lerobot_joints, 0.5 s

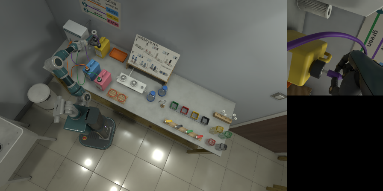R joints 140 20 101 99 -68 28 -134, 74 -728 1021, -90 -20 -39, 21 -98 2, 2, tips 17 35 106, 18 59 107, 7 45 63, -11 43 56, -22 42 51. Torso joints 516. Base. Camera -352 213 2400, -5 -35 -94, -98 -18 12
{"j1.pos": 140.4, "j2.pos": 20.1, "j3.pos": 100.6, "j4.pos": 99.1, "j5.pos": -67.8, "j6.pos": 27.6, "j7.pos": -134.3, "grip.pos": 2, "thumb_x.pos": 17.2, "thumb_y.pos": 35.5, "thumb_z.pos": 105.7, "index_x.pos": 18.2, "index_y.pos": 59.2, "index_z.pos": 107.4, "middle_x.pos": 6.7, "middle_y.pos": 45.1, "middle_z.pos": 62.6, "ring_x.pos": -10.5, "ring_y.pos": 42.5, "ring_z.pos": 55.6, "little_x.pos": -22.2, "little_y.pos": 41.6, "little_z.pos": 50.7, "t1.pos": 515.9, "forward.pos": 0.0, "left.pos": 0.0, "turn_left.pos": 0.0}

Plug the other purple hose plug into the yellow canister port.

{"j1.pos": 139.8, "j2.pos": 20.5, "j3.pos": 100.8, "j4.pos": 99.2, "j5.pos": -67.6, "j6.pos": 27.1, "j7.pos": -133.3, "grip.pos": 0, "thumb_x.pos": 20.7, "thumb_y.pos": 57.4, "thumb_z.pos": 91.5, "index_x.pos": 23.3, "index_y.pos": 37.2, "index_z.pos": 93.0, "middle_x.pos": 6.8, "middle_y.pos": 44.3, "middle_z.pos": 63.2, "ring_x.pos": -10.7, "ring_y.pos": 42.8, "ring_z.pos": 55.4, "little_x.pos": -21.4, "little_y.pos": 40.8, "little_z.pos": 51.6, "t1.pos": 515.8, "forward.pos": -0.1, "left.pos": 0.2, "turn_left.pos": 0.0}
